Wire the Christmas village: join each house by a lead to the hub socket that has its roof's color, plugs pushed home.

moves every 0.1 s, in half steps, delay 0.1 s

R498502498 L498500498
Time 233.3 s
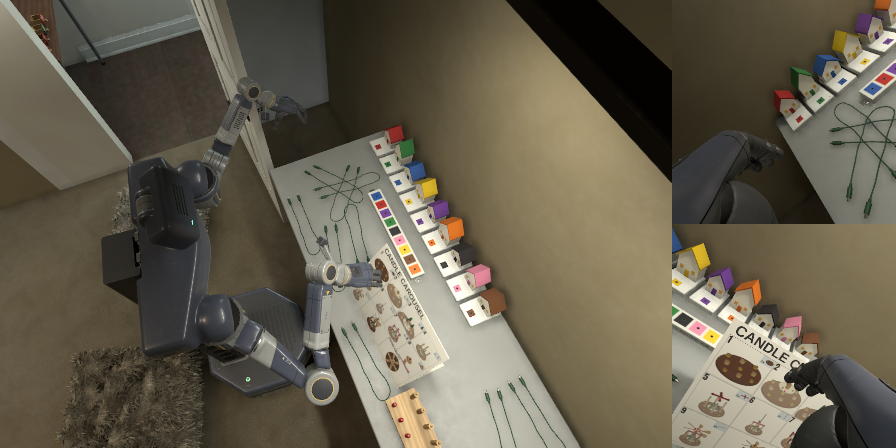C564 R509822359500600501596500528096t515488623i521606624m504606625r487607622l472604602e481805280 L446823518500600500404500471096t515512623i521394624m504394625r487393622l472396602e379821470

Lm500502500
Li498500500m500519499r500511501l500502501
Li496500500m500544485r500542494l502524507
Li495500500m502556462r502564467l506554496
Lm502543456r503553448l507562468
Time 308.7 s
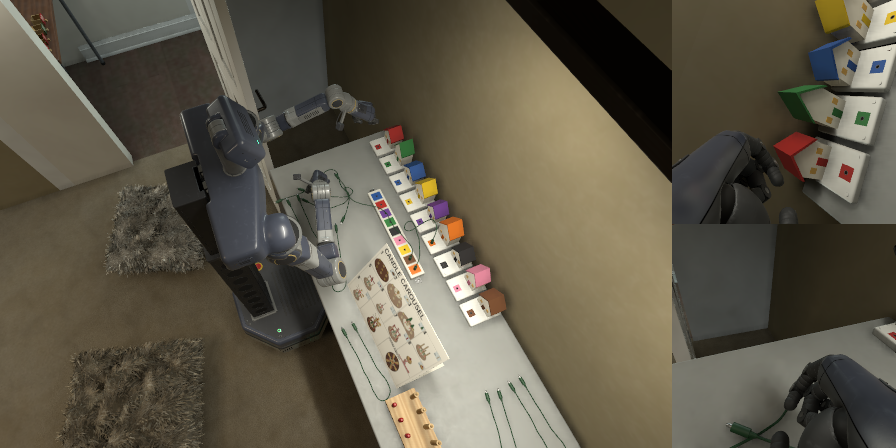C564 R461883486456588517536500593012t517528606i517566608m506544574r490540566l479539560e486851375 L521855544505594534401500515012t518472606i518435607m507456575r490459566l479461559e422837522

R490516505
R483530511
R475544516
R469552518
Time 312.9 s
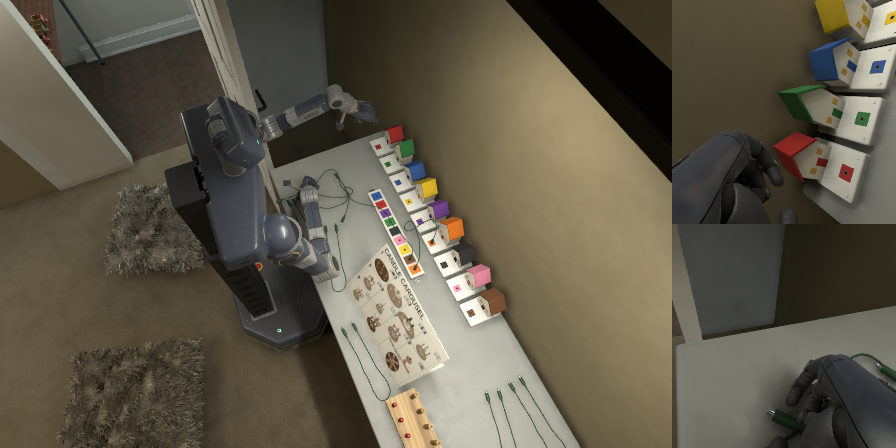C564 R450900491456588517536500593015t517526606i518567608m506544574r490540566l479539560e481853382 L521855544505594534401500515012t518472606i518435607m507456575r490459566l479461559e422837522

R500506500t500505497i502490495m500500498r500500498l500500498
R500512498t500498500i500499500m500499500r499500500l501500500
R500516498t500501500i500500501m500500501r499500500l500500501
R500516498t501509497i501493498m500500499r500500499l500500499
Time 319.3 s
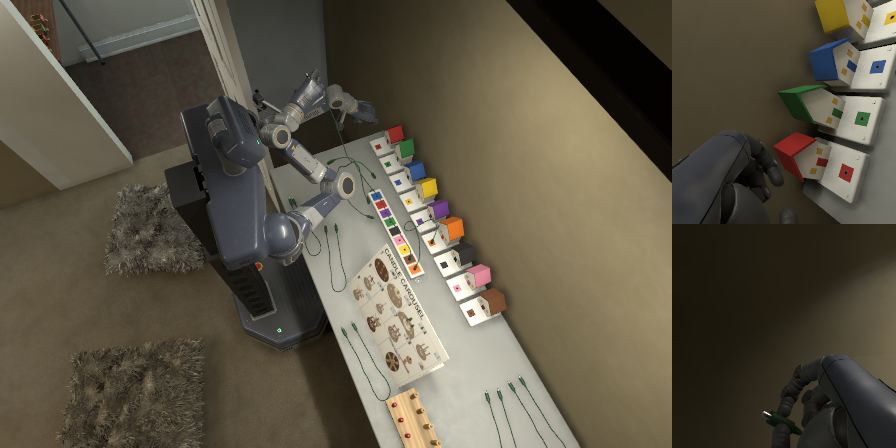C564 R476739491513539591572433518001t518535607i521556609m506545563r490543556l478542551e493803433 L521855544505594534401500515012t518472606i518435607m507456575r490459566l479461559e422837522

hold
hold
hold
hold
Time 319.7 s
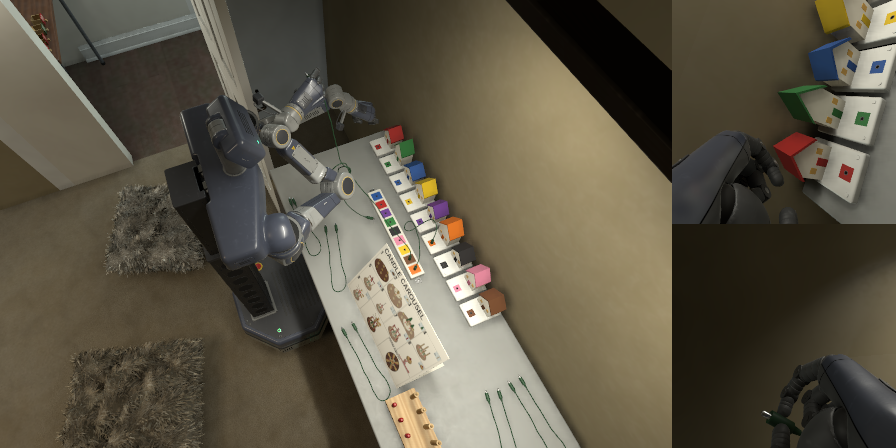C564 R476739491513539591572433518001t518534607i521556609m506545563r490543556l478542551e493803433 L521855544505594534401500515012t518472606i518435607m507456575r490459566l479461559e422837522

hold
hold
hold
hold
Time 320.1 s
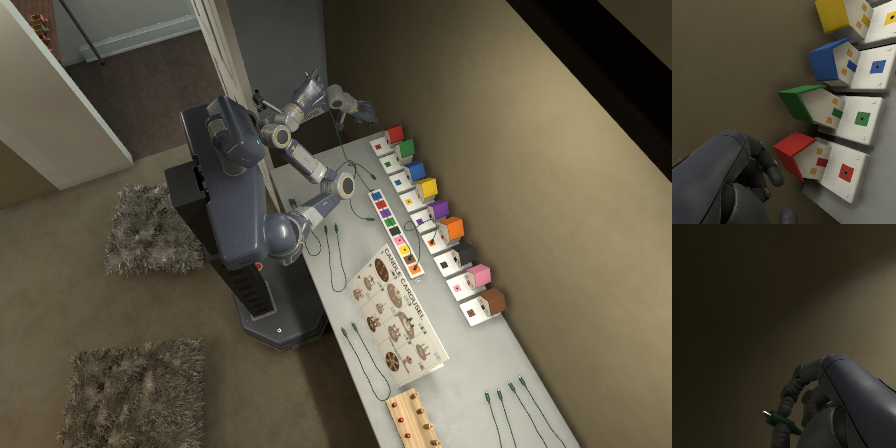C564 R476739491513539591572433518001t519534607i521556609m506545563r490543556l478542551e493803433 L521855544505594534401500515012t518472606i518435607m507456575r490459566l479461559e422837522

hold
hold
hold
hold
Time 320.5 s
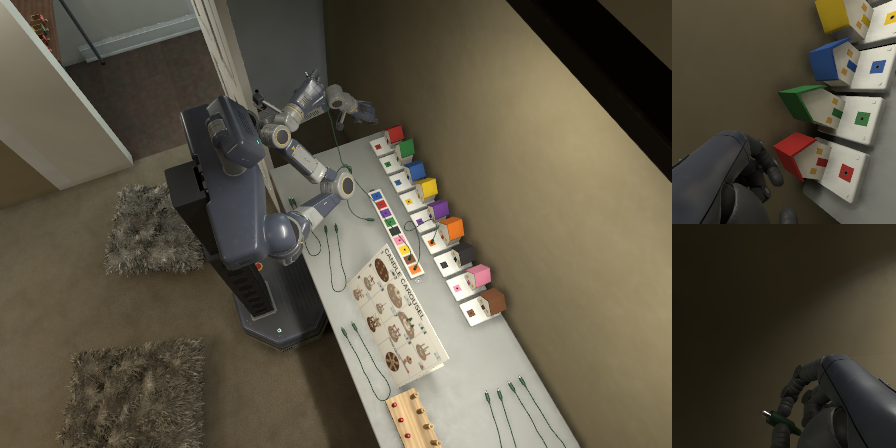C564 R476739491513539591572433518001t519534607i521556609m506545563r490543556l478542551e493803433 L521855544505594534401500515012t518472606i518435607m507456575r490459566l479461559e422837522

Rt504511494
hold
hold
hold
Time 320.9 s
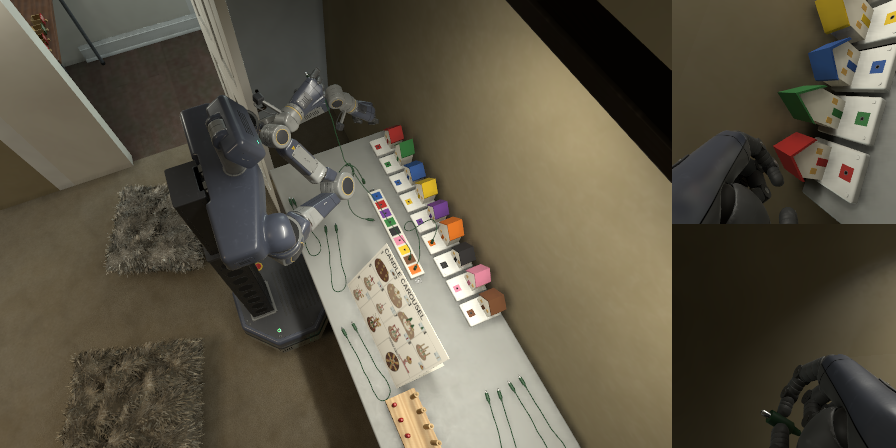C564 R476739491513539591572433518001t520534607i521556609m506545563r490543556l478542551e493803433 L521855544505594534401500515012t518472606i518435607m507456575r490459566l479461559e422837522

hold
hold
hold
hold
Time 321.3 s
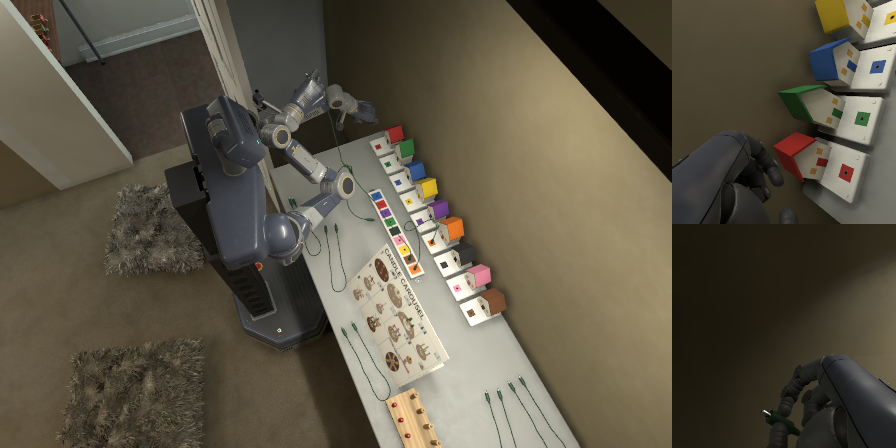C564 R476739491513539591572433518001t521534607i521556609m506545563r490543556l478542551e493803433 L521855544505594534401500515012t518472606i518435607m507456575r490459566l479461559e422837522

hold
hold
hold
hold
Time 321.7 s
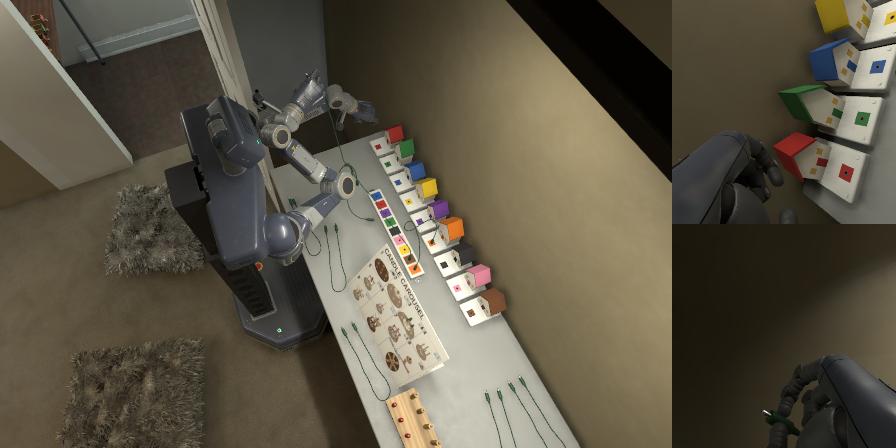C564 R476739491513539591572433518001t521534607i521556609m506545563r490543556l478542551e493803433 L521855544505594534401500515012t518472606i518435607m507456575r490459566l479461559e422837522

hold
hold
hold
hold
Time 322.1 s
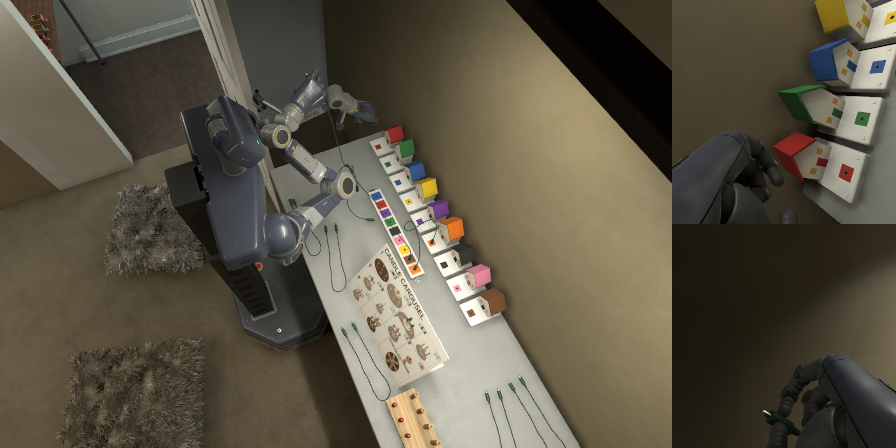C564 R476739491513539591572433518001t521534607i521556609m506545563r490543556l478542551e493803433 L521855544505594534401500515012t518472606i518435607m507456575r490459566l479461559e422837522

hold
hold
hold
hold
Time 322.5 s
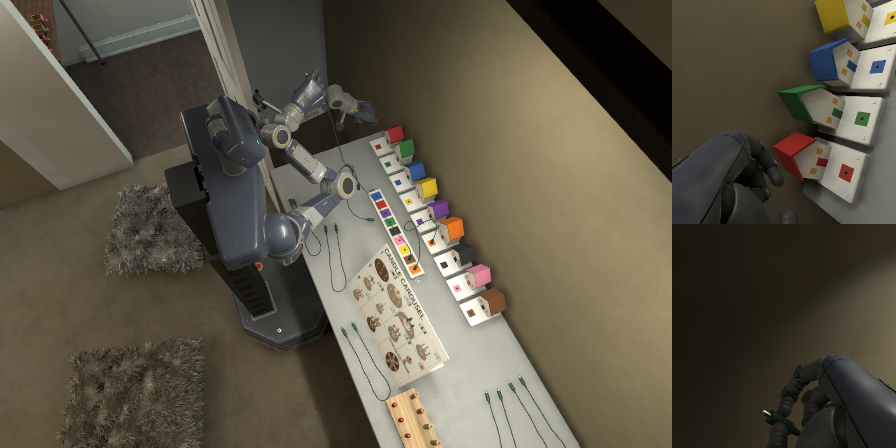C564 R476739491513539591572433518001t521534607i521556609m506545563r490543556l478542551e493803433 L521855544505594534401500515012t518472606i518435607m507456575r490459566l479461559e422837522

hold
hold
hold
hold
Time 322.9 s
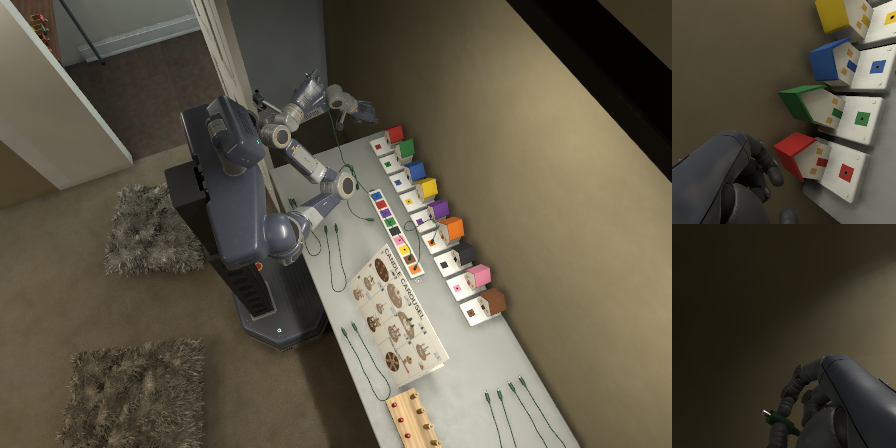C564 R476739491513539591572433518001t521534607i521556609m506545563r490543556l478542551e493803433 L521855544505594534401500515012t518472606i518435607m507456575r490459566l479461559e422837522

hold
hold
hold
hold
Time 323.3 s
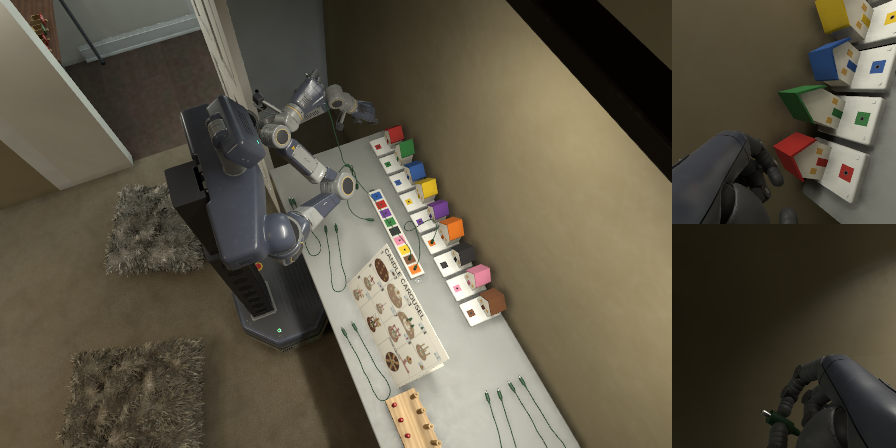C564 R476739491513539591572433518001t521534607i521556609m506545563r490543556l478542551e493803433 L521855544505594534401500515012t518472606i518435607m507456575r490459566l479461559e422837522

L498490478496514494500
L499478456489528489500
L495466440483540483500
L493462430476550480500
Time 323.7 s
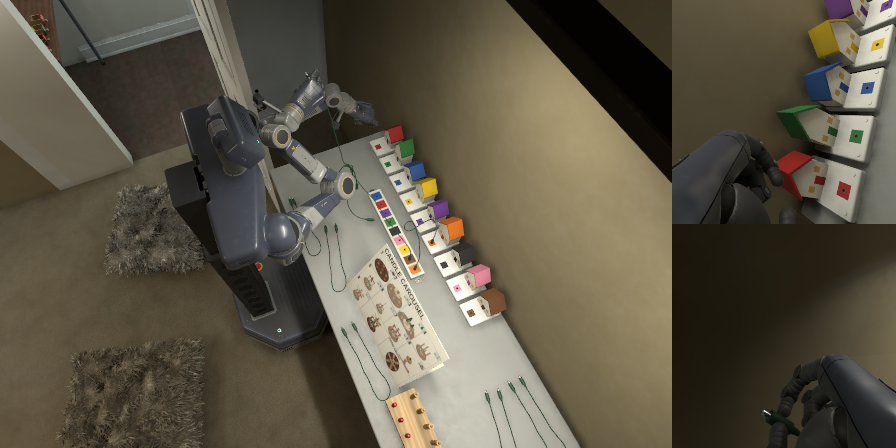C564 R476739491513539591572433518001t521534607i521556609m506545563r490543556l478542551e493803433 L521851536518595524406509532012t518472606i518435607m507456575r490459566l479461559e420838521

L489460429472552480500
L485460429471552482500
L481462431469554482500
L477462434467554483500
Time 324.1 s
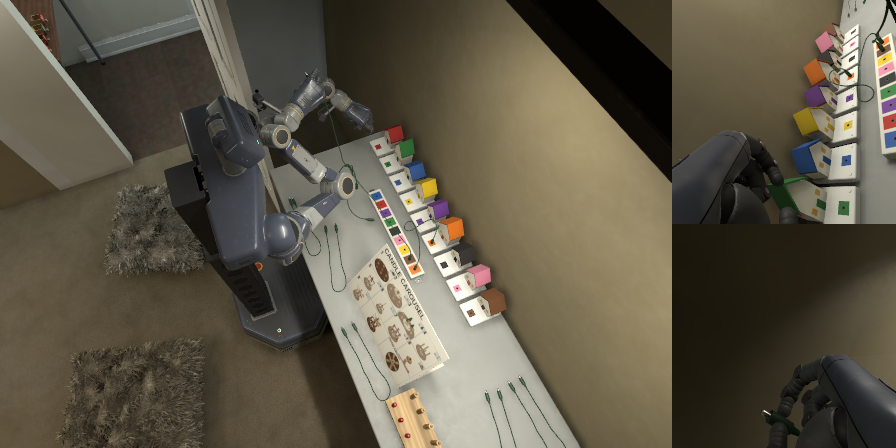C564 R476739491513539591572433518001t521534607i521556609m506545563r490543556l478542551e493803433 L518842520535593493428532561012t518472606i518435607m507456575r490459566l479461559e420839520

L471462438463552483500
L465462440461550485500
L460466445459548489500
L458470451461546491500e518494505
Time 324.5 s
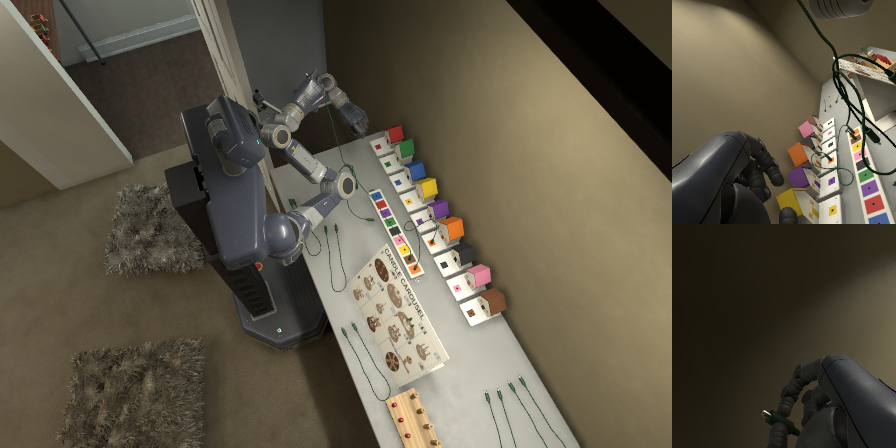C564 R476739491513539591572433518001t521534607i521556609m506545563r490543556l478542551e493803433 L511833506535581454458558570012t518472606i518435607m507456575r490459566l479461559e423839519

L465478463469536494500
L474486476478522498500
L485494487488512499500
hold
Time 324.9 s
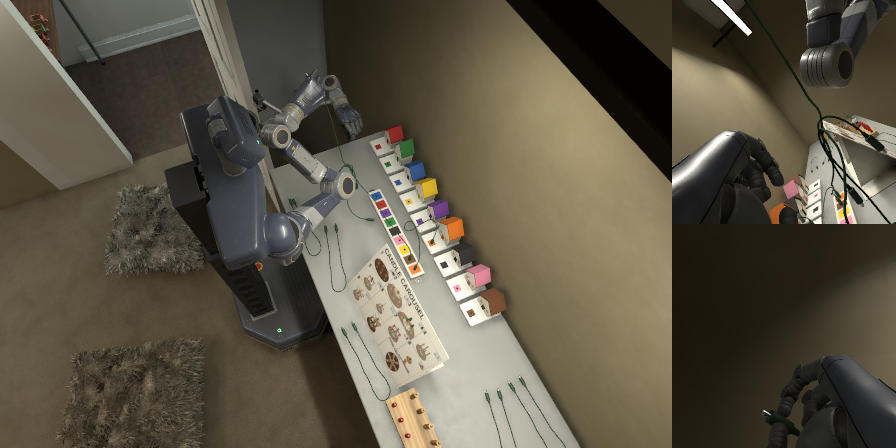C564 R476739491513539591572433518001t521534607i521556609m506545563r490543556l478542551e493803433 L505829500527571434473571565012t518472606i518435607m507456575r490459566l479461559e425839519

L500500496
hold
hold
hold
hold
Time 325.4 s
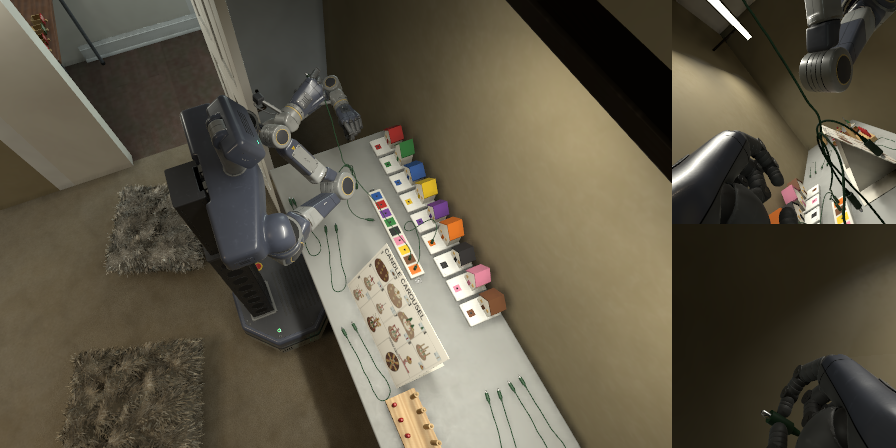C564 R476739491513539591572433518001t521534607i521556609m506545563r490543556l478542551e493803433 L505829500527571434474571565012t518472606i518435607m507456575r490459566l479461559e425839519

L498502496
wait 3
R496482504 L521502506506500504500
R495460514 L545506517512500505500
R494442523 L568508525517500507500
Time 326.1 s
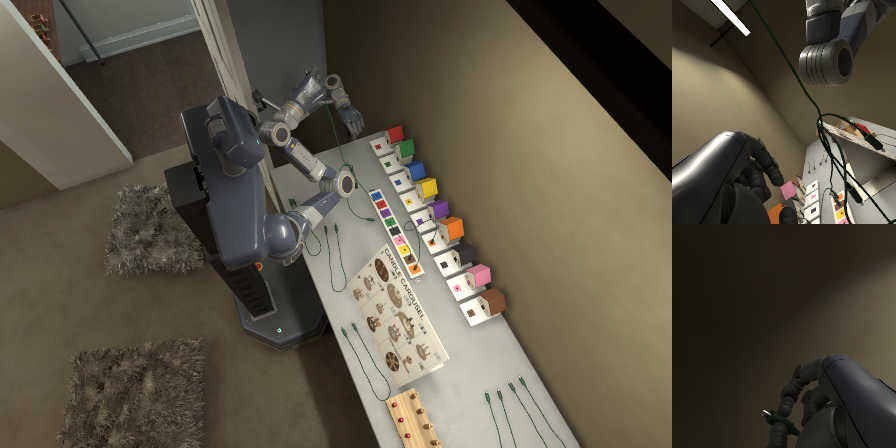C564 R475734493513539591572433518001t521534607i521556609m506545563r490543556l478542551e491800435 L510829502525574438472567569012t518472606i518435607m507456575r490459566l479461559e429836522

R494438527 L581510530521500508500
R494448521 L581510530523500508500e571426533
R495464510 L574508526521498506500e568428523
R494482502 L556506520516498505500
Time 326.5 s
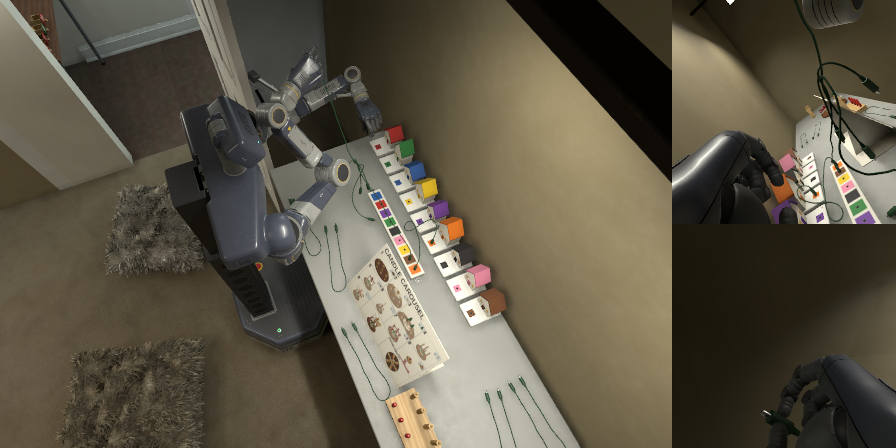C564 R475723499513539591572434518001t521534607i521556609m506545563r490543556l478542551e488789439 L527832509520584449468555578012t518472606i518435607m507456575r490459566l479461559e444822528

L537504513510498503500
L519504507506498502500
hold
hold
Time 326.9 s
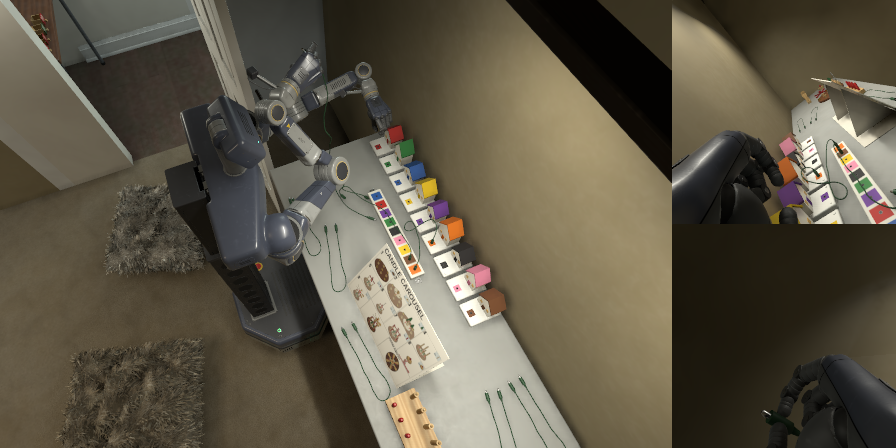C564 R474722499513539591572433518001t521534607i521556609m506545563r490543556l478542551e488789439 L532832511519587454467550580012t518472606i518435607m507456575r490459566l479461559e449817528

L496500496500500500500
L498500496
hold
R500500494
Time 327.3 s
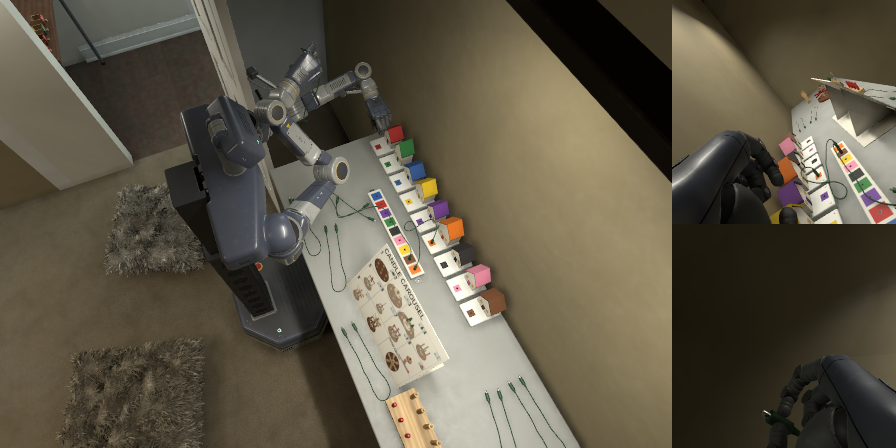C564 R474723499513538591572433518001t521534607i521556609m506545563r490543556l478542551e488789439 L532832511519587454467550580012t518472606i518435607m507456575r490459566l479461559e449817528

R500500494
hold
hold
hold
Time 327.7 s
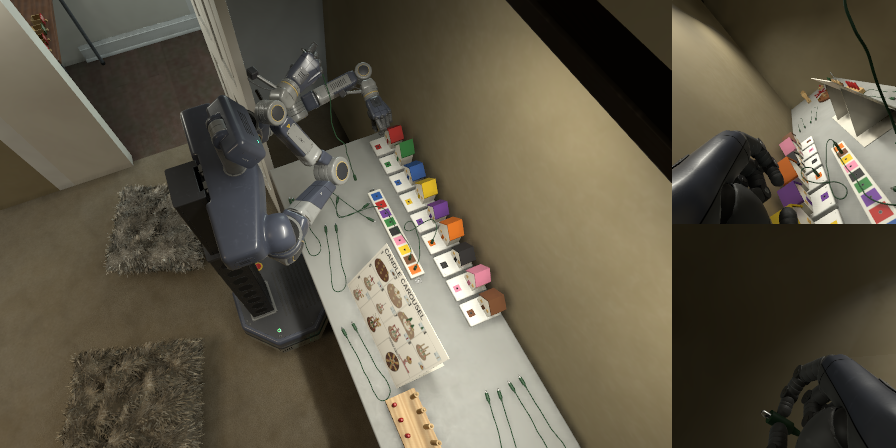C564 R474722499513538591572433518001t521534607i521556609m506545563r490543556l478542551e488789439 L532832511519587454467550580012t518472606i518435607m507456575r490459566l479461559e449817528

hold
hold
hold
hold
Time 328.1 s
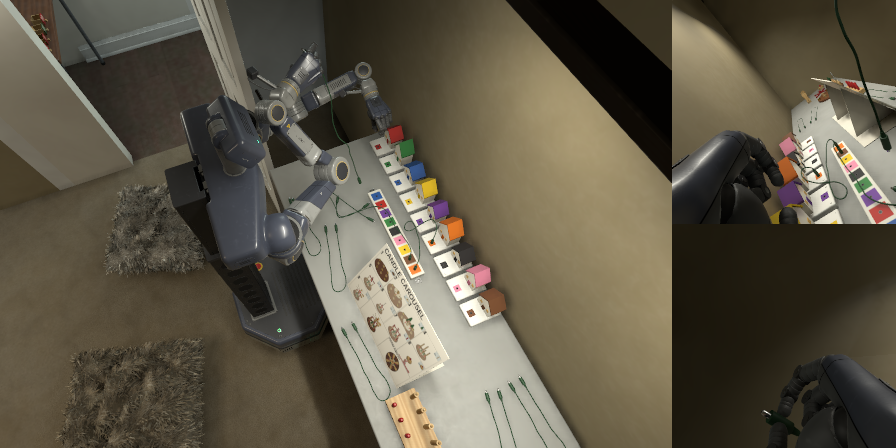C564 R474722499513538591572433518001t521534607i521556609m506545563r490543556l478542551e488789439 L532832511519587454467550580012t518472606i518435607m507456575r490459566l479461559e449817528

hold
hold
hold
L498498496
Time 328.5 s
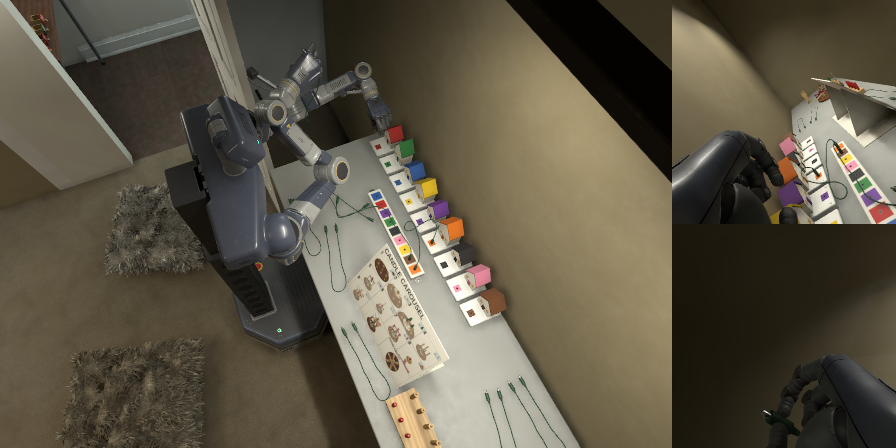C564 R474722499513538591572433518001t521534607i521556609m506545563r490543556l478542551e488789439 L532832511519587454467550580012t518472606i518435607m507456575r490459566l479461559e449817528

R498498494
L498498498
hold
R500500496 L500498496
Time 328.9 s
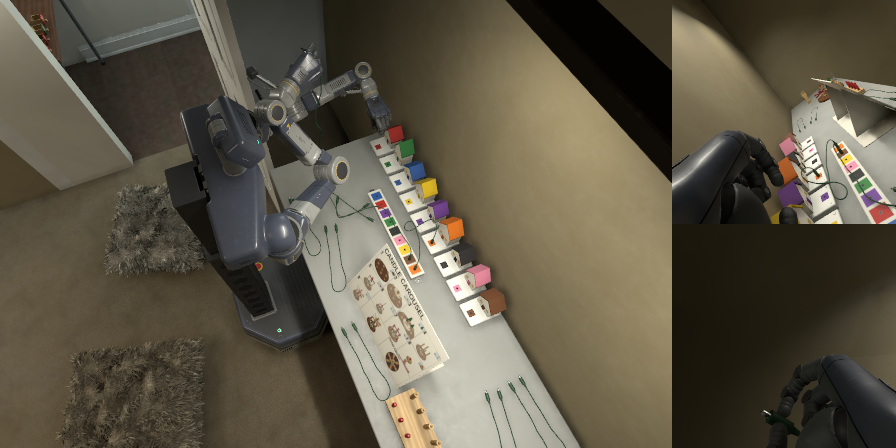C564 R474722498513538591572433518001t521534607i521556609m506545563r490543556l478542551e488788439 L532832511519587454467550580012t518472606i518435607m507456575r490459566l479461559e449817528

R500498498e506488498 L500498496e504486502
hold
R498498494 L498498498
L498498496
